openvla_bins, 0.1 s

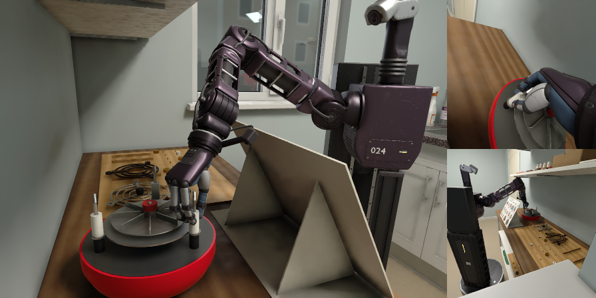R -52 116 510, 5 98 19, -63 17 -76, 9, tips 13 27 105, 20 49 105, 5 50 105, -9 36 47, -18 35 43. Base. Camera 375, 2 -97 -25

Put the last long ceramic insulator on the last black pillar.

128 128 128 128 128 128 0 127 126 129 128 129 129 128 129 129 128 128 128 128 128 128 128 128 128
